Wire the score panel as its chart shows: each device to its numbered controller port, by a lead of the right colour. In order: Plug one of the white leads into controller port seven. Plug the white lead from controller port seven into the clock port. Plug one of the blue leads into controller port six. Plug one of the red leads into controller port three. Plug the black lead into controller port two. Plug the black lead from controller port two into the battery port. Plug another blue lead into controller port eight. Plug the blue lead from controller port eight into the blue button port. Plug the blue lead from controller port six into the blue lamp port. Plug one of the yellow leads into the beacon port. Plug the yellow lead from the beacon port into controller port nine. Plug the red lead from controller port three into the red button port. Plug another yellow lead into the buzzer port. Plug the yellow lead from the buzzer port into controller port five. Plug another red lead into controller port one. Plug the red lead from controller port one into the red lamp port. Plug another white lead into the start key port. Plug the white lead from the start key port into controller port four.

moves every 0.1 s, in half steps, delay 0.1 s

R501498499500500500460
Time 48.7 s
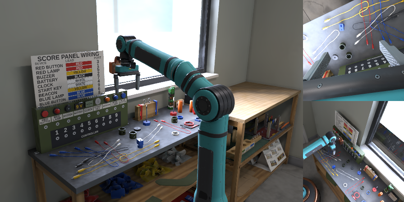C516 R467582579500600500421500439110

R494506489501500501460
R483518475506498506460
R467536454511496508460
R451552436516496512460
R439564422519494515473
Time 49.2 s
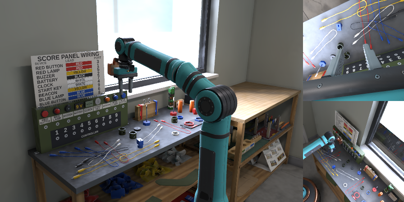C516 R464586575498600503421500438033

R432572418521494518500
R432574415521494518500
R434576416521494518500
R434576419520494519500
R435578420520494519500
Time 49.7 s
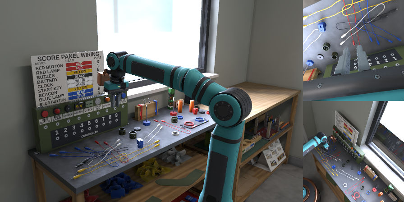C516 R452599560488598516423501436016

R437580422520494519500
R437582422520494519500
R437586425520494519500
R435590426519492521500
R437600430519492521500
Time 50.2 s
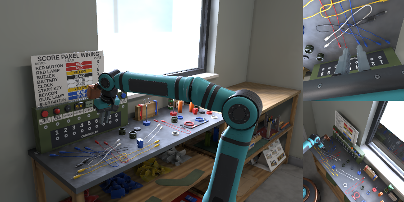C516 R438616545475592529426501433016

R440612439519492521500
R444622449519492521500
R451630458517494520500
R461628468514494517500
R470622476510494513500
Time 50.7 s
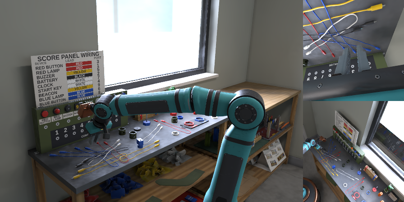C516 R428636536464585538429501430016

R480602483
R490576490503498506500
R496548493
R500524497
hold
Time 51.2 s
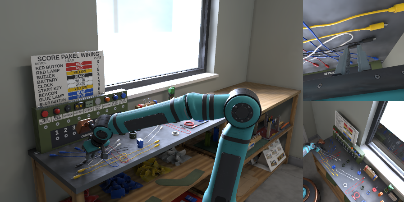C516 R425653534459582540430500429016

hold
hold
R501498499
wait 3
R503496497
hold
hold
R503496500
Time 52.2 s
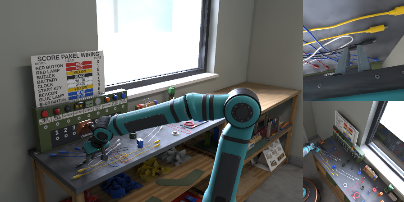C516 R425654534459582540430500428016

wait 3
R499508501500502500500
R493520504500506500500
R492534506501508499500
R489542506503508500500
R493538504501506501500
